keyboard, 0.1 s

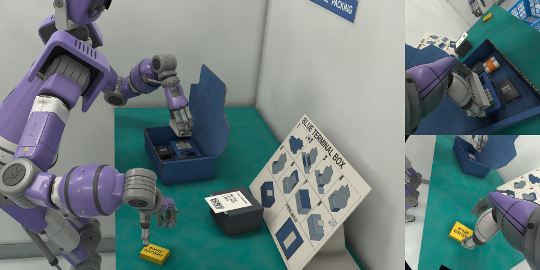R -75 749 940, -1 100 0, 38 1 92, 68, tips 15 5 124, 21 88 126, 4 88 125, -13 88 122. L -42 704 1479, 18 98 6, -38 1 92, 91, tips 14 4 125, 21 -103 125, 4 -102 126, -13 -98 122. Base. Camera 1646, 3 45 89, 100 -6 0

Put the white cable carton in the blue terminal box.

L> d6 f11 s3 e1 x15 thumb 1 0 1
